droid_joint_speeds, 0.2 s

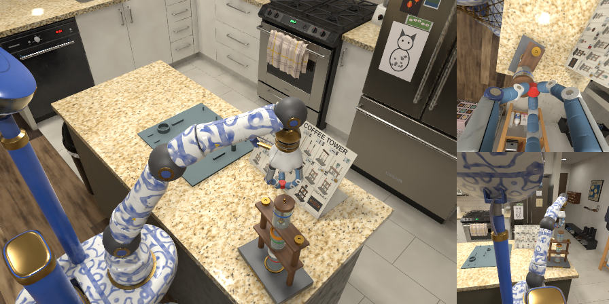R joints 30 24 -11 47 8 107 -25, 453 -265 415, 6 3 -100, 98 -21 5, 16, tips 0 -15 146, 14 8 146, -14 8 146. Torso joints 589. Base. Camera -107 -680 1163, 48 55 -68, 75 -66 0

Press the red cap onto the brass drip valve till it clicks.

[0.19, 0.07, -0.10, -0.14, 0.08, 0.07, 0.19, 1.00, 0.000, 0.000, 0.000, 0.000, 0.000, 0.000, 0.000, 0.000, 0.000, 0.000, 0.000, 0.000, 0.00]
